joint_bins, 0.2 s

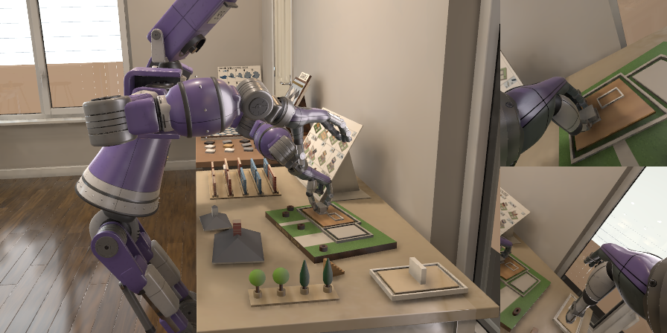R joints 107 111 -79 118 114 -36 -21, 419 -409 317, 39 15 -91, 85 31 42, 96, tips 15 -12 123, 21 106 124, 4 106 125, -13 107 122. L joints 83 12 -89 94 21 -90 98, 512 -41 42, 7 -2 -100, -97 -25 -6, 17, tips 15 -30 124, 23 -61 125, 6 -62 124, -10 -43 56. Torso joints 466. Base. Camera 144 -1501 592, 10 96 -27, 99 -11 -2

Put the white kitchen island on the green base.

128 128 128 128 128 128 128 255 128 128 128 128 128 128 128 128 128 128 128 128 128 128 128 128 128 128 128 5 127 128 129 128 128 128 128 128 128 128 128 128 128 128 128 128
